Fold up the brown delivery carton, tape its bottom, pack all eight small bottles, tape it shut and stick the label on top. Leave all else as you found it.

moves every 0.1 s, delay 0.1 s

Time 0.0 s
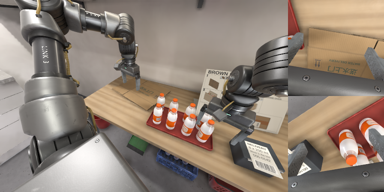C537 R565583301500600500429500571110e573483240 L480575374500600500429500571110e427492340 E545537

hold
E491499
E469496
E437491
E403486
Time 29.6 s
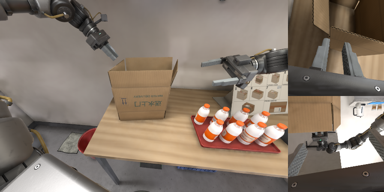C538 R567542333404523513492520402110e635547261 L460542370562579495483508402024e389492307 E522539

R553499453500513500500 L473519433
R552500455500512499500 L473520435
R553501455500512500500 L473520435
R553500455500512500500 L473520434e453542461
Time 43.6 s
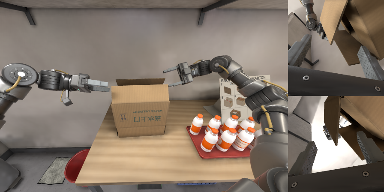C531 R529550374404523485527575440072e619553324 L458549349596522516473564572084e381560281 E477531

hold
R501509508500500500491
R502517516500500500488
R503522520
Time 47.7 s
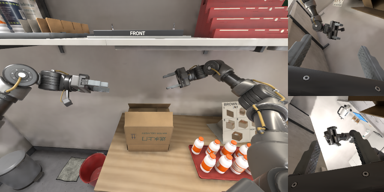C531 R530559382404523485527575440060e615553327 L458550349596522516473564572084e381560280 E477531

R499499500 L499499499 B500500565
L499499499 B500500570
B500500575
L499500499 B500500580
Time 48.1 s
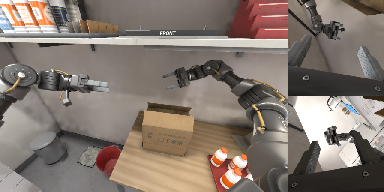C531 R529559382404523485527575440060e617553324 L457550349596522516473564572084e382559284 E477531

R498499499 B500500579
B500500579
B500500576
B500500574
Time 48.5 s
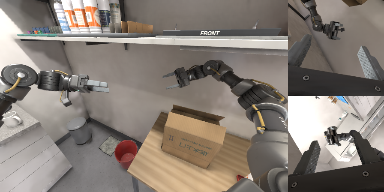C531 R529558382404523485527575440060e614553328 L457550349596522516473564572084e381560280 E477531

B500500568
B500500562
B500500554
B500500544
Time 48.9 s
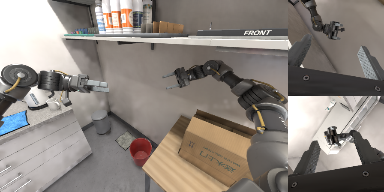C531 R529558382404523485527575440060e615553328 L457550349596522516474564572084e381560280 E477531

R503500499 L502499500 B500500534
B500500524
B500500513
R502500500 L503500500 B498500506
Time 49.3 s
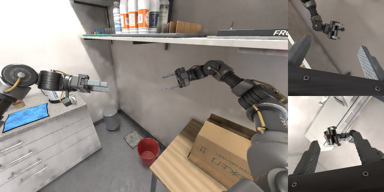C531 R530559382404523485527575440060e615553328 L458550349596522516473564572084e381560280 E477531

R502500500 B491500506
B482500513
B472500522
R499496495 L499497495 B463499530
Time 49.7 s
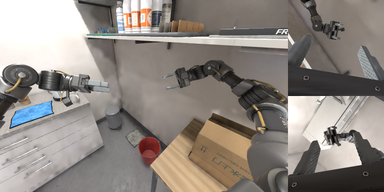C531 R530559382404523485527575439060e615553326 L458550349596522516474565572084e381559279 E477531

L498498495 B454499537
B447498541
R500499499 B441498546
B436497550
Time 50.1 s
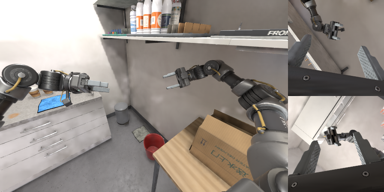C531 R530559382404523485527575440060e615553327 L458550349596522516474565572084e381560280 E477531

L501498498 B433497551
R500499498 B432497552
B430497553
B431496554
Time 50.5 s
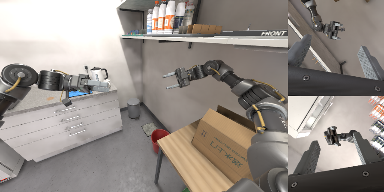C531 R530558382404523485527575440060e615553328 L458550349596522516474564572084e381560280 E477531

B434497552
B437497548
B443497543
B448498540
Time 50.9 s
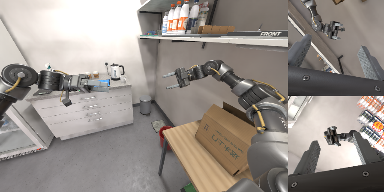C531 R529558382404523485527575440060e615553329 L458550349596522516473564572084e381560286 E477531

B455498533
R501501501 B464499527
R501501502 B473499520
B484499512
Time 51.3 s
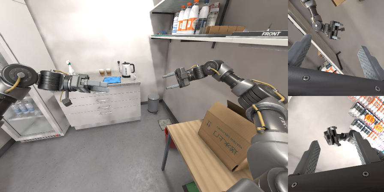C531 R530558383404523485527575440060e615553329 L458550349596522516473564572084e381560281 E477531

R501502503 L501502504 B493499505
B497499497
B495500489
B490500481
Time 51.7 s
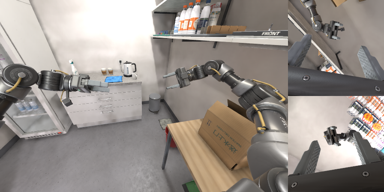C531 R530559382404523485527575439060e615553326 L458550349596522516474565572084e381560280 E477531

B486500472
R503497496 L503497496 B482500463
R503499499 B478500455
B474501447
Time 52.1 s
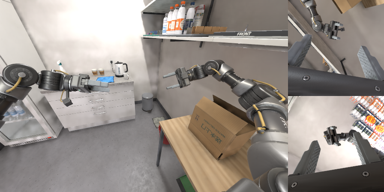C531 R530558382404523485527575440060e615553327 L458550349596522516474564572084e381560281 E477531

L501500500 B471501439
B469502434
L502499498 B465502429
R501499498 L501499498500501500500 B463502424
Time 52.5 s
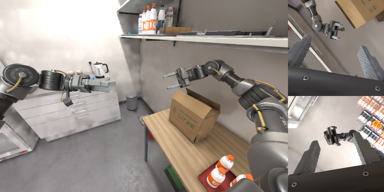C531 R531559382404523485527575440060e615553327 L458550349596522516474565572084e381559280 E477531

B461503420
L500499499 B460503416
B458504415
R501499498 B458504416
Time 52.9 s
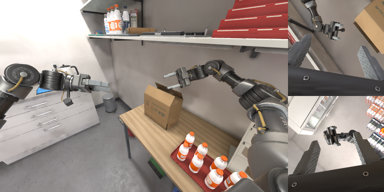C531 R531559382404523485527575440060e610553333 L459550349596522515474565572084e378559279 E477531

B458504416
B459504418
B459504419
B460503423
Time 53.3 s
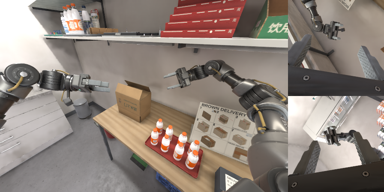C531 R531559382404523485527575440060e615553327 L459550349596522515474565572084e381559281 E477531

B461503426
R498499499 B464503430
L498500499 B467503434
B470502441
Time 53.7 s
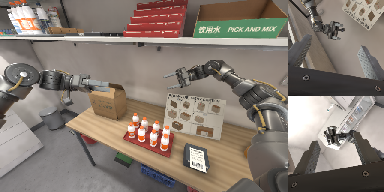C531 R531558382404523485527575440060e611553332 L459550349596522515474564572084e379559280 E477531

B473502449
R497500500 B476502455
L497500500 B480502461
R498500500 B485501470
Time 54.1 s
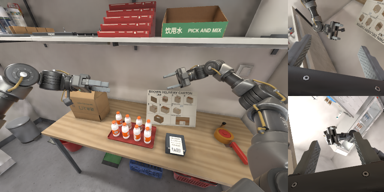C531 R530558382404523485527575440060e615553328 L458550349596522515474564572084e381559281 E477531

L498501500500499500500 B488501478
L497501501 B493501486
R497500501 L496501500 B497501493
hold
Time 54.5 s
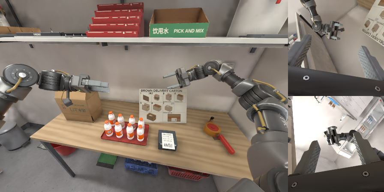C531 R530558382404523485527575440060e614553328 L458550349596522516473564572084e381560281 E477531

hold
hold
hold
hold
